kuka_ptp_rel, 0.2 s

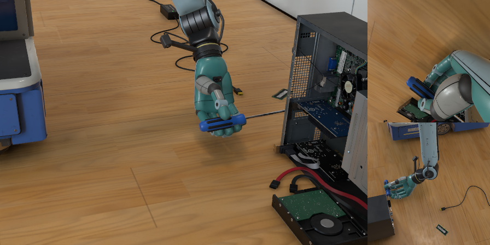R joints -93 106 25 19 -63 56 -40, 436 619 82, 100 0 -10, -10 -4 -99, 18, tips 19 39 148, 26 75 150, 5 73 149, -15 71 145, -33 70 130. Camera 1283 236 573, -83 29 -47, 32 95 3

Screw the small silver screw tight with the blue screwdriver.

PTP_REL {A1 1.33, A2 -5.43, A3 3.53, A4 3.67, A5 1.78, A6 -5.71, A7 -1.57}
GRIP(2.9)
